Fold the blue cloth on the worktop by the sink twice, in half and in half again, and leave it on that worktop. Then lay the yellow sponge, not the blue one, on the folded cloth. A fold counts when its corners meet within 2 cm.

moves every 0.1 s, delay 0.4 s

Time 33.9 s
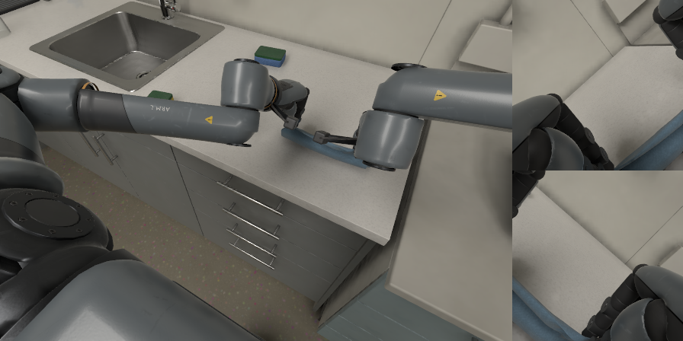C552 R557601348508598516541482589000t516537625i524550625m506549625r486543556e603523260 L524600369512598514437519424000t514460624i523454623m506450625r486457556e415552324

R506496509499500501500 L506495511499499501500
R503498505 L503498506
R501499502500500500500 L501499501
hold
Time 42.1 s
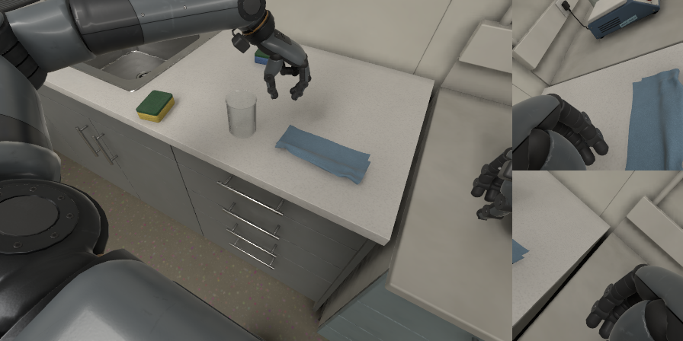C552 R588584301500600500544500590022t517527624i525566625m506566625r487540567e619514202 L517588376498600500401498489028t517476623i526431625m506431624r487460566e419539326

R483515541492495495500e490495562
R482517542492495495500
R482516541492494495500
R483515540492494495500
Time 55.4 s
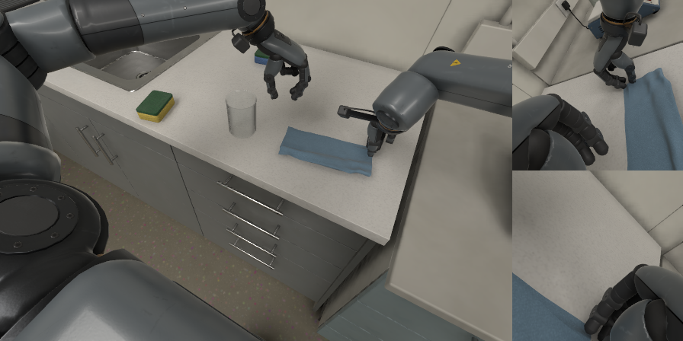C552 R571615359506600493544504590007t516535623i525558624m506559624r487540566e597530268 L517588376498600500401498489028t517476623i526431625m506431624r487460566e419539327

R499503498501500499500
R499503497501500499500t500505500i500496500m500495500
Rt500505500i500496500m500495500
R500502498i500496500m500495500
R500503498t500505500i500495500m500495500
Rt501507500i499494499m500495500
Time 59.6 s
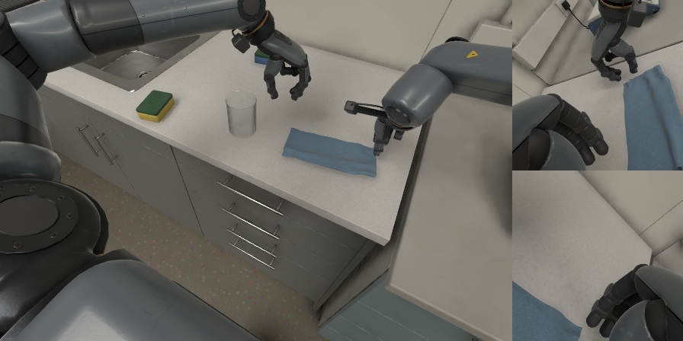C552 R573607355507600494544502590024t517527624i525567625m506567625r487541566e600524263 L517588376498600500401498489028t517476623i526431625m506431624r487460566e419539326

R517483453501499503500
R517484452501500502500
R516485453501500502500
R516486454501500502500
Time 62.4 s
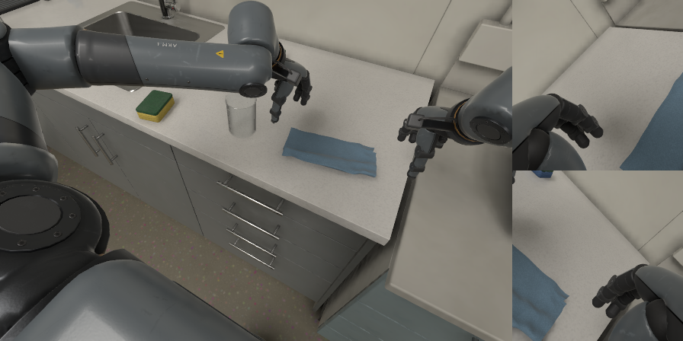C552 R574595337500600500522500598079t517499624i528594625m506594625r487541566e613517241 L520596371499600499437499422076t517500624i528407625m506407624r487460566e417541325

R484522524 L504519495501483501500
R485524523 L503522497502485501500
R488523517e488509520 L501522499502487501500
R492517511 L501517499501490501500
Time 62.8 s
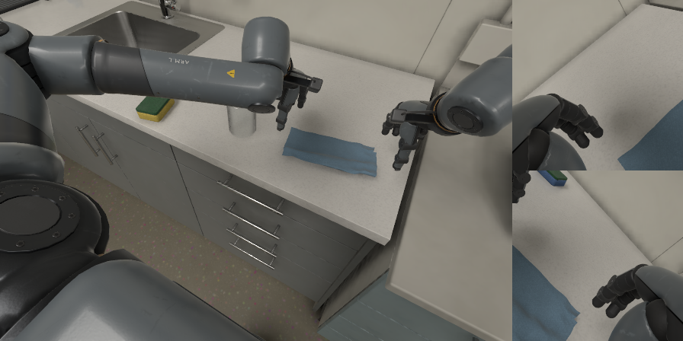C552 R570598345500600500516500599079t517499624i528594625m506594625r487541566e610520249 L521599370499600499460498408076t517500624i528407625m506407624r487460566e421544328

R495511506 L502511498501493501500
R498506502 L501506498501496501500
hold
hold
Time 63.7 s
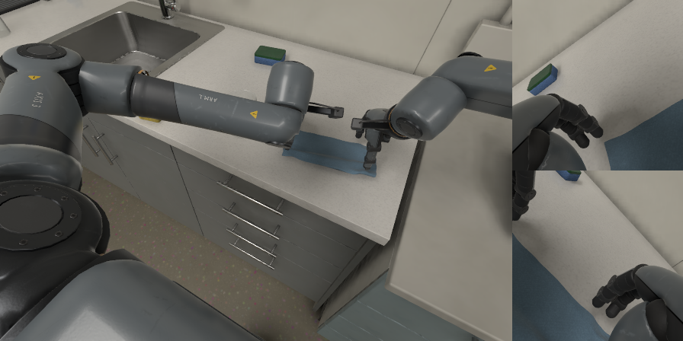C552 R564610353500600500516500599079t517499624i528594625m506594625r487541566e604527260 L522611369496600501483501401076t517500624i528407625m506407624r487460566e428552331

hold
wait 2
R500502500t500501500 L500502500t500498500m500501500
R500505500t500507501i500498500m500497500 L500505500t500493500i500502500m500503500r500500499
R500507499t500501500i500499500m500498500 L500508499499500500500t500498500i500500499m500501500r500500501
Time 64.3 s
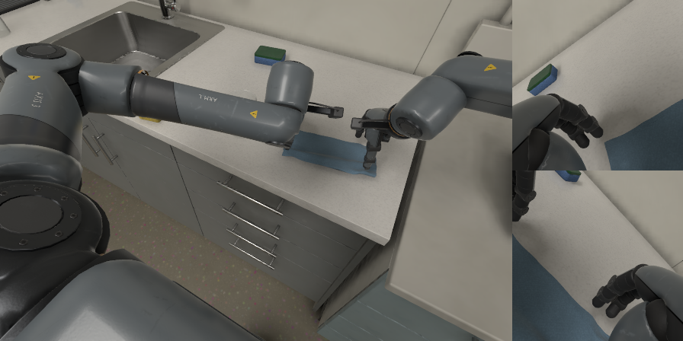C552 R564610354500600500516500599079t517499624i528594625m506594625r487541566e604527260 L522611369496600501483501401076t517500624i528407625m506407624r487460566e428552331

R500507499t500504500i500499500m500498500 L500510499i500501500m500501500
R500506500t500514500i500494500m500493499r500500498 L500510500r500500501
R500505500t500499500i500501500m500499500r500499500 L500507500i500501500
R500504500t500508500i500495500m500494499r500500499 L500505500t500501500
R500504500t500493499i500501499m500503500r500500501 L500504500
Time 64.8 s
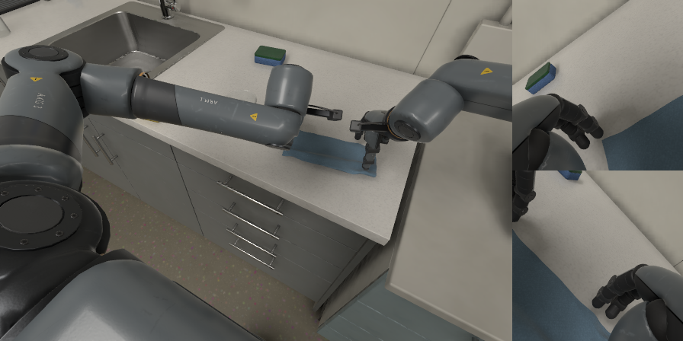C552 R564612353500600500516500599074t517502624i528593625m506593625r487541566e604528260 L522613369496600501483500401071t517496624i528408624m506409624r487460566e429554331

R500504500r500500501 L499504499
R501504500
Ri500501500
R500501500
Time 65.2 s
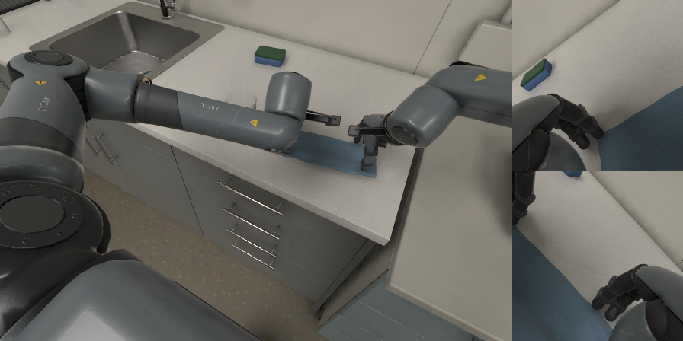C552 R564614354500600500516500599063t517509624i527589625m506588624r487540565e604529261 L522616369496600501483500401072t516497623i528409625m506409624r487460567e429555331

Lt501501500
Rt500499500
hold
L500504500
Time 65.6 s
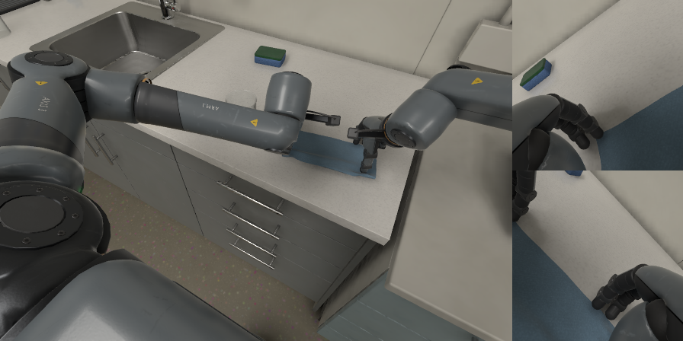C552 R564615354500600500516500599072t517502623i528591624m506591624r487540567e604529261 L522616369497600500483500401073t516498623i528409624m506409624r487460567e429555331

R500502500
R500503500
hold
R500504500
Li500500501
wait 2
Lt502500501
Rt500494500i500505500m500505500 Lt502506500i501494499m500494500
R500504501499500498500t500487499i501510500m500512500 Lt502512499i501487499m500488500
R500504501499500497500t501481496i501513499m500520500 Lt502514497i501487498
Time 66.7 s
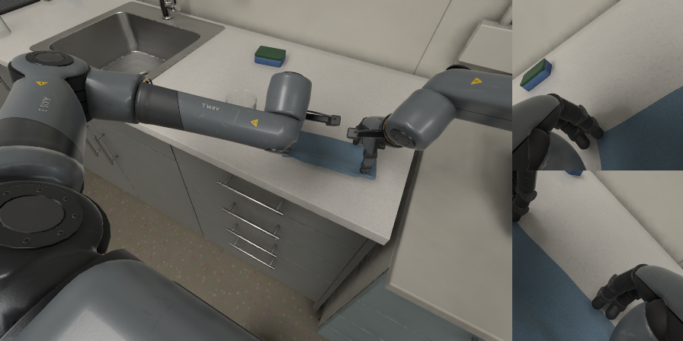C552 R564615354500600500516500599072t517502623i528591624m506592624r487540567e604529262 L522616369497600501483500401073t516498623i528409625m506409624r487460567e429555332

Rt501484495m500520499 Lt501511497i500495500
Rt501495498i500505499m500516498 Lt500507497m500496500
Rt500502502m500508499 Lt499501500
R500503501t500505503m500503500 L499504501t499497502
Rt500503502m500499501 L499504500t499495502m500497500
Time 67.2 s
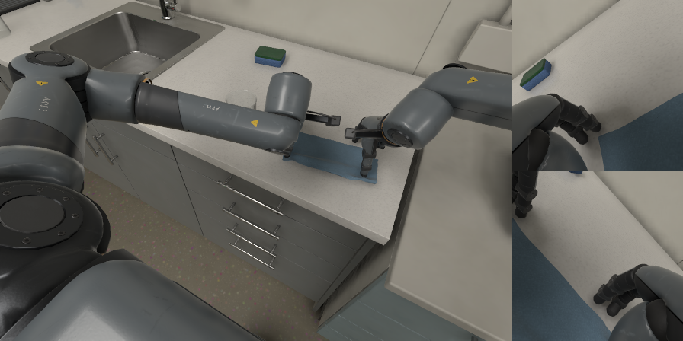C552 R564615354503600500516500599096t517487621i529603624m506605625r487540567e603529262 L522616369497600501483500401096t519510622i529396624m506399624r487460567e429555332

R500503500t499503501m500496501 Lt499495502
Rm500494501
R500504501t500503501m500493501 Lt499496501
Rt500503501m500492501 Lt499496501
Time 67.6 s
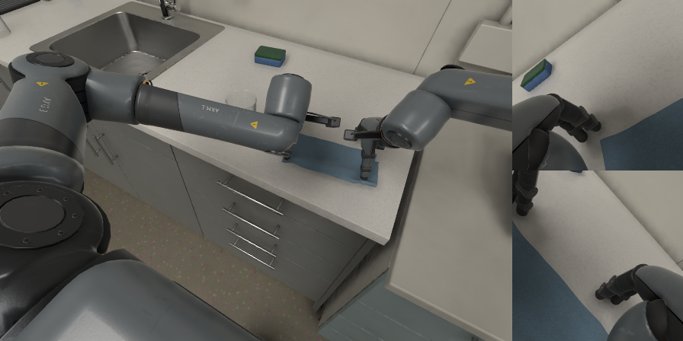C552 R564616354503600499516500599096t517485621i529606623m506616623r487540567e602529263 L522616369497600502483501401096t518513622i529397624m506397624r487460567e429555332

Rm500492502 L499505501t499496501
Rt500504501m500492502 Lt499496501
Rm500491502 Lt499495501m500500501
Rm500491502
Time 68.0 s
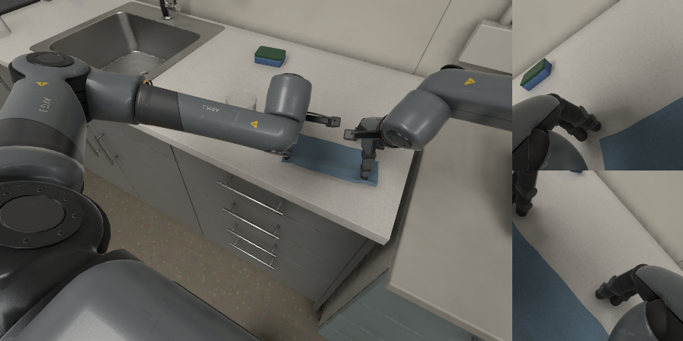C552 R564616354503600500516500599096t516486621i529606623m506612623r487540567e603529263 L522616369497600501483500401096t517511622i529397624m506396624r487460567e429555332

Rt501503501m500491502
Rm500491502 Lm500501500
Rt501502501 Lt501497501
hold
Rm500492501
hold
R500503499t501501500 L499503501t501496500
R500498499m500493502 L499498501t502496500m500501500
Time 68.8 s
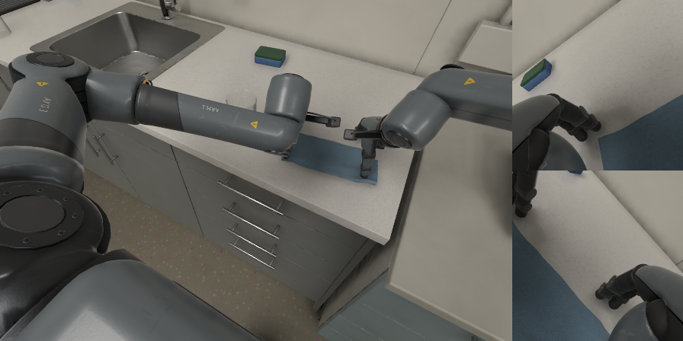C552 R564616354503600500516499599096t517488622i529606623m506608624r487540567e603529263 L522616369497600501483500401096t516509623i529397624m506396625r487460567e429555332

R500495500m500495502 L499494501
R500495500t500498500 L500494501t501499500
Rm500504499 Lt499503500
Rm500506499 Lt499504500
hold
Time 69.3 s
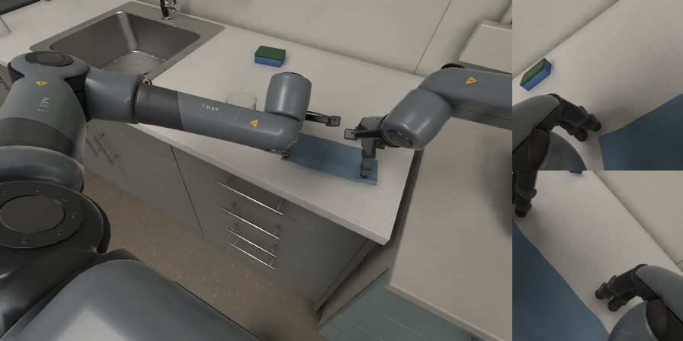C552 R564615353503600499516500599096t517489622i529606623m506601626r487540567e603528262 L522615368496600500483500401092t517506623i529397624m506397625r487460567e429554331

Rm500503499
hold
R500501501 L500500499
hold
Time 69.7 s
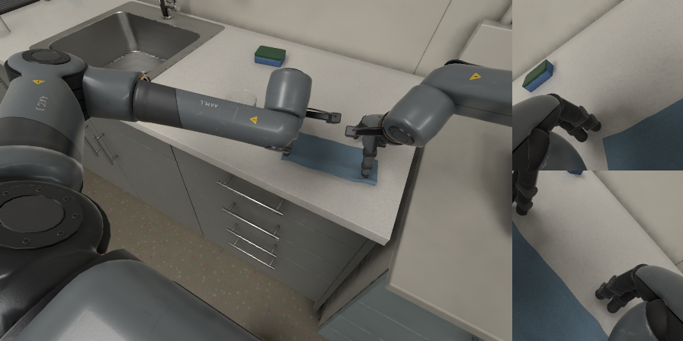C552 R564614353503600499516501599096t517487622i529606623m506605625r487540567e603528262 L522614369496600501483500401095t517509623i529397624m506397624r487460567e429554331

hold
Rt500503501i500498501m500499500 Lt500499500i500501500m500501500
R501499500500501500500t500512501i499490501m500494500 L501499502500502500500t500491501i499507500m500506500
R502498501500502500500t499517501i498484501m500488500 L502498503500503500500t500486501i499512500m500512500
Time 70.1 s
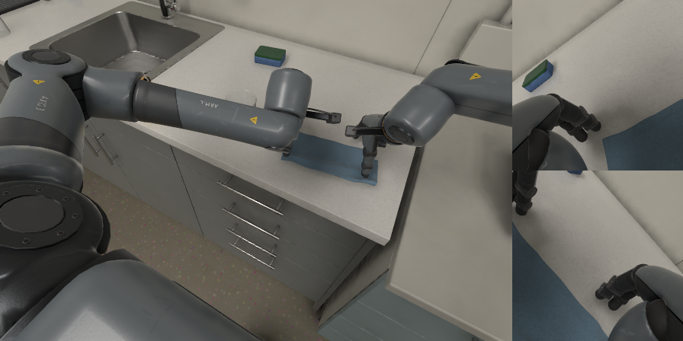C552 R564614354503600499516501599096t517487622i529606623m506607624r487540567e603528262 L522614369496600501483500401095t517509623i529397624m506397624r487460567e429554331

R503496503500503500500t499515500i499488500m500488500 L503497505500505499500t500487500i499512500m500512500
R503496503500503500500t500513500i499490500m500488500 L504496506500506499500t500490500i499512500m500512500
R503496503500503501500t500513500i499488500m500488500 L504496506500506499500t500489500i499512500m500512500
R504496503500504501500t500512500i499488500m500488500 L504496506500506499500t500486500i499512500m500512500
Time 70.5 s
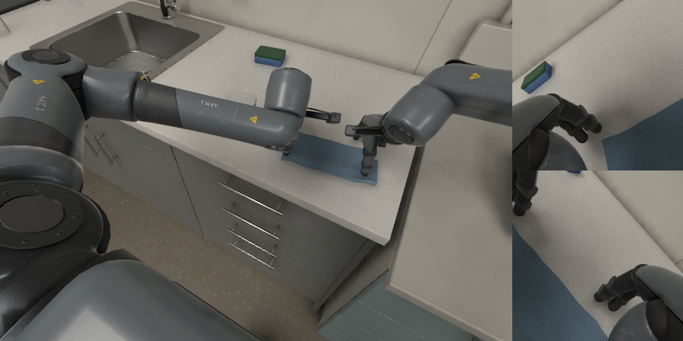C552 R564614354503600499517501599083t517498623i528596625m506601624r487540567e603528262 L522614369496600501481500402080t517501624i528405625m506403624r487460567e429554331

R505496503500504501500t500511500i499488500m500488500 L504496506500507499500t500488500i499512500m500512500
R503496503500504500500t500509500i499488500m500488500 L504496506500507499500t500490500i499512500m500512500
R503496503500504500500t500508500i499488500m500488500 L503496506499506500500t500491500i499512500m500512500
R503496503501504501500t500508500i499488500m500488500 L503496506499506500500t500491500i499512500m500512500
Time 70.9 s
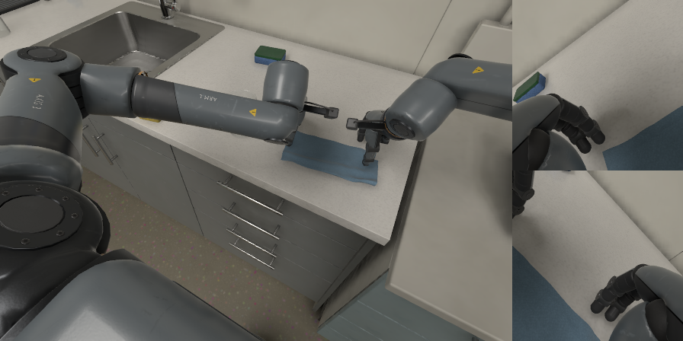C552 R566612355502600499522501597052t517514623i527581625m506585624r487540567e602528262 L524612372498600501471500404050t517486624i527420625m506419625r487460567e428553331

R504497503501505501500t500509500i499495500m500488500 L504497506500508499500t500490500i499506500m500507500
R504497503500505501500t500509500i499494500m500495500 L504498506500509499500t500496500i500505500m500505500
R503499503t500502500m500495500 L503501505t500495500m500503500
R502502502t500503500m500496500 L503503504t500495498i500504499m500503499r500500499
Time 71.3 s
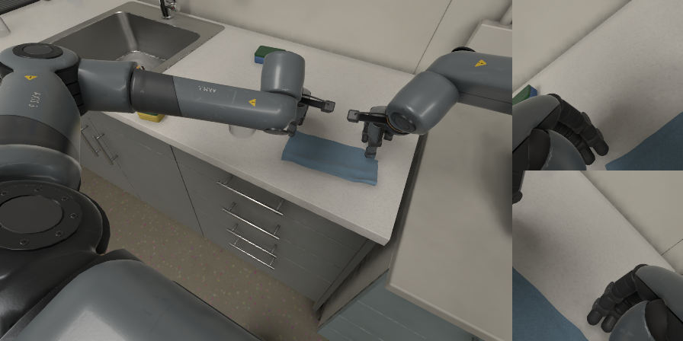C552 R567610357501600499528501596026t517525623i525566625m506570625r487540567e602527262 L526611375499600500462499408023t517474624i525435625m506434625r487460567e428552331

R502504501t500504499i500497499m500496499 L502504501t500497500i500501500m500502500
R501504500t500501500i500499500m500498500 L501504500
Rt500503499i500498499m500498499 Li500499500
R499501500t501508498i500496499m500496499r500500497 Lr500500501
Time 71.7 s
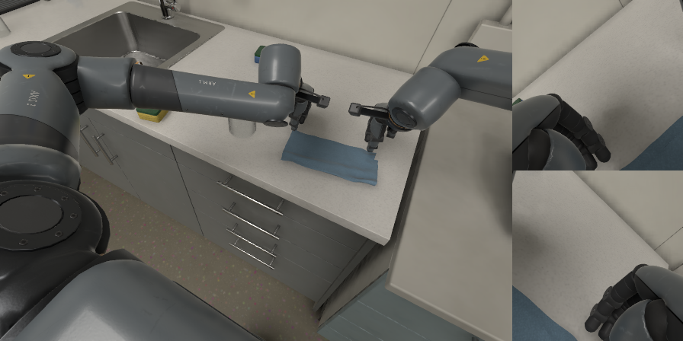C552 R568610358500600499533501595013t517531623i525561625m506562625r487540567e601528263 L527611377499600500455499411011t517467624i525440625m506439624r487460567e428552331

Rt500500501i500501500m500501500r500500501
R500500500m500502501r500500501
hold
Rt500498500
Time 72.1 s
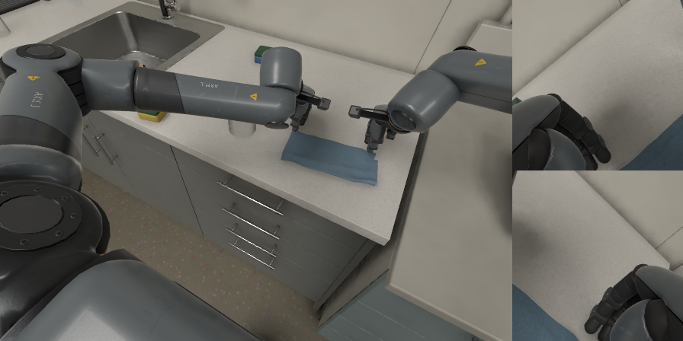C552 R569611358500600499532501595005t517536622i524558624m506558624r487540566e601528263 L527612377499600500455499411009t517466624i525440625m506440625r487460566e428552331

hold
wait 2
L500501500
R500504500 L500505500
R500509500 L500509499
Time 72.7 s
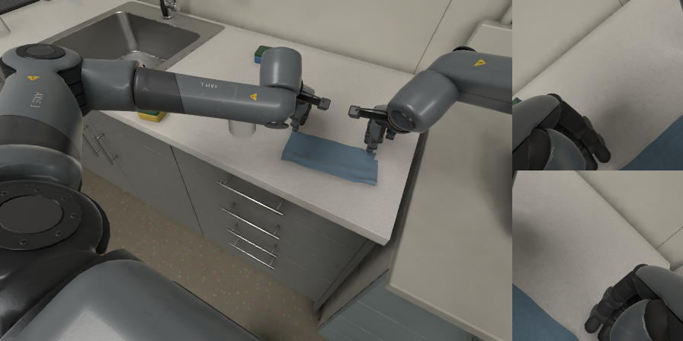C552 R569611358500600499532501595010t517533623i525560624m506560625r487540567e601528263 L527612377499600500455499411009t517466624i525440625m506440625r487460567e428552331

R500509499 L500508500
R500506499 L500505500
R500504500 L500503500
R500503500 L500503499
R500504500 L500504499
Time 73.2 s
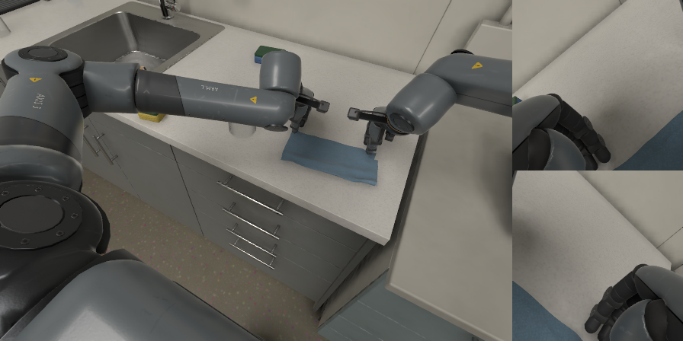C552 R568614358500600499533501595010t517533623i525560624m506560625r487540567e601530264 L527615377499600500455499411009t517466624i525440625m506440625r487460567e429554331

R500504500 L500505499
Lt500501500
R501504500
Lt500502500
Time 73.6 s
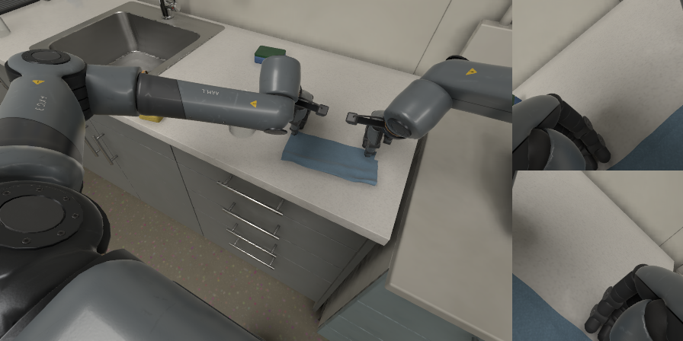C552 R568615358500600499532501595010t517534623i525560624m506560625r487540567e601530264 L527616377499600500455500411009t517466624i525440625m506440625r487460567e429554331

hold
L500504501499500500500t501502500
R501505500499500500500 L500505501498500501500t501503500
R501505500498500500500 L500505501496500502500
Rt501499501
Lm500499500
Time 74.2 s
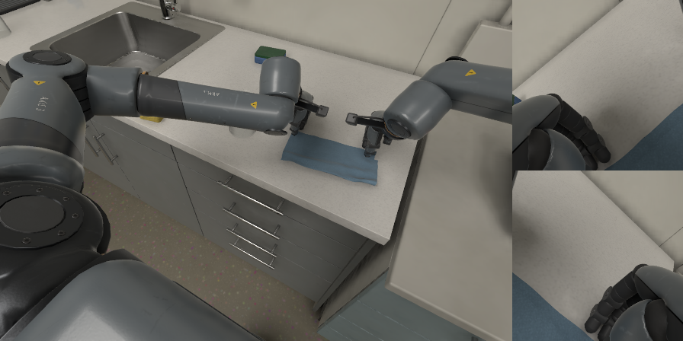C552 R569615359500600499532501595009t517534623i525560624m506560625r487540567e601530264 L528616377500600500455500411008t516465623i525440625m506440625r487460567e429554332

hold
R501505500
Lt500500501i500499501
Rt501498501i500500501
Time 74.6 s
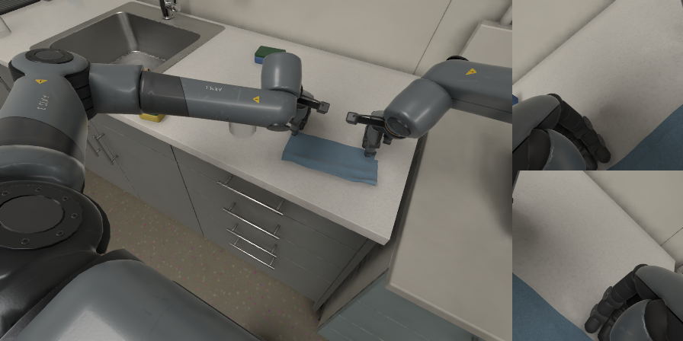C552 R569615359500600498532502595009t517534624i525560624m506560625r487540567e601531265 L528616378498600497455496411011t517468623i525440624m506440624r487460567e430554332

Lt500499501
R501505500498500500500t500498500 L500505500500500500500
Ri500501500 L500506500t499500500i500498500
hold
Rt500500499
Rt500501500i500501500
hold
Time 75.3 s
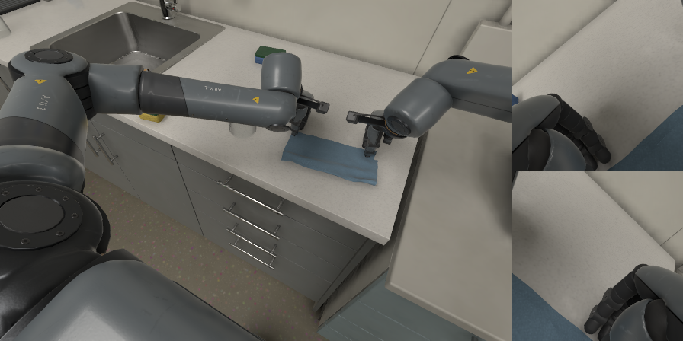C552 R569615359499600497532503595010t517533624i525559625m506560625r487540567e601531265 L528616377499600497455497411010t517467624i525440625m506440625r487460567e430554332

hold
Rt500504500i500496500m500495500 Lt500494500i500504500m500504500
Rt500506500 Lm500505500
R501506500t500506500i500495500m500495500 Lt500493500i500505500m500505500
Rt500506500i499494500m500494500 L499505501t501493500i499505500m500505500
Rt500506500i499493500m500495500 Lt501493499i500505500m500505500
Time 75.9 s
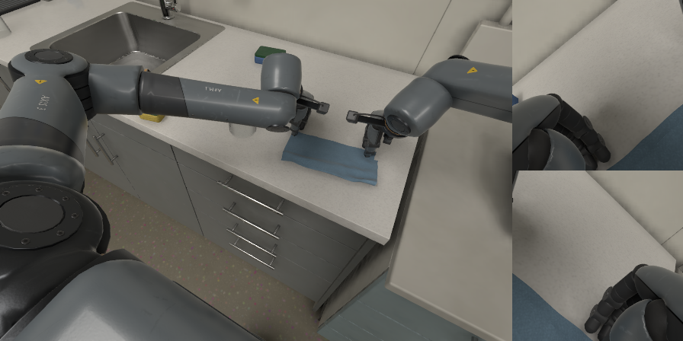C552 R569615359499600497532503595009t517534624i525560625m506559625r487540567e601531265 L528616377499600497455497411009t516466624i525440625m506440625r487460567e430554332

R500507499498500501500t500506500i499492499m500494500 Lt501492499i499506500m500505500
R500507500t500506499m500497499 Li499506499m500506499
R501506500499500500500t501516494i499489496m500491496r500500498 L500506501t501494498i500504499m500502499
Rt503527488i499485494m500486492r500500497 Lt502482494i499509496m500507496r500500497
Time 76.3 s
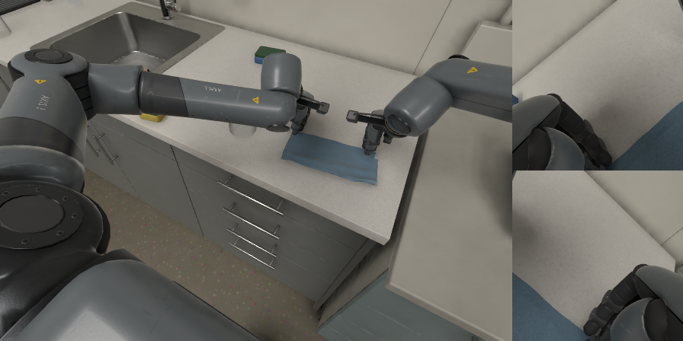C552 R569615359499600498532502595000t517541624i524556626m506552625r487540567e601531265 L528616377499600497455497411000t516459624i524446625m506447625r487460567e430554332

Rt504531485i499483493m500484491 L499506501t504472488i499514494m500511493
Rr500500497 Lt505469486i499516493m500513492r500500497
Rr500500497 Lm500513493r500500497
Rt504528487r500500497 Lr500500497
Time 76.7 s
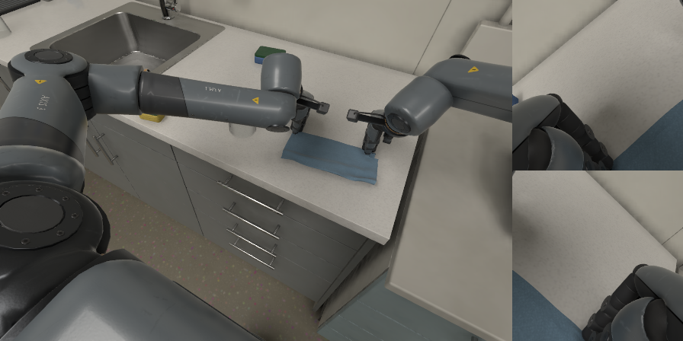C552 R569615359499600497532503595000t516544624i524552625m506548624r487540565e601531265 L528616377499600497455497411000t516458624i524449625m506450624r487459566e430554332

Rr500500497 Lr500500497
Rr500500497 Lr500500497
R501501501 L500501501
R500491501r500501498 L500491501r500499497
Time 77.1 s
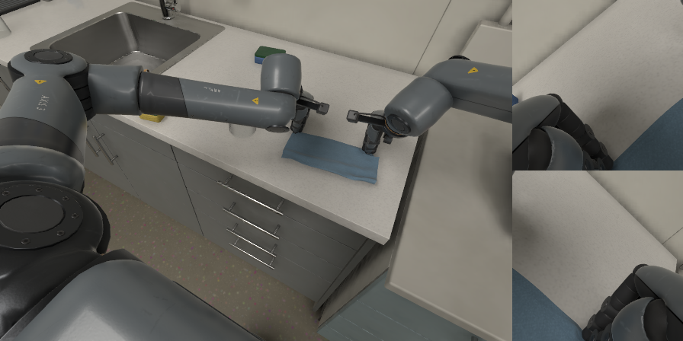C552 R569615359499600497532503595000t516545624i524551625m506547623r487540561e601531265 L528616377499600497455497411000t516455624i524449625m506451624r487459562e430554332

R499484502 L501485501
R499488500r500501499 L501488499r500499498
R499496498r500501499 Lr500499499
Rr500501499 Lr500499499
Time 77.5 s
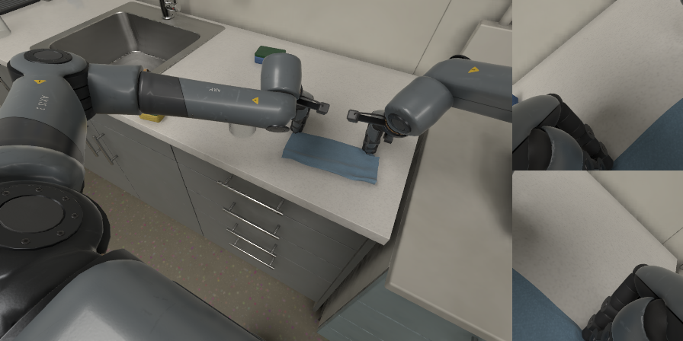C552 R569614358499600496532504595000t516545624i524551625m506546623r487541558e601530264 L527614377498600497455496411000t516455624i524448625m506451624r487459559e429553331

Rt501498500i500500499m500505501r500500501 L500501501t501502500i500500499m500498501r500500502
Rr500499505 Lr500501505
Rr500499506 Lm500498500r500502507
Rm500502501r500499506 Lt501499499i500502499m500500499r500501506
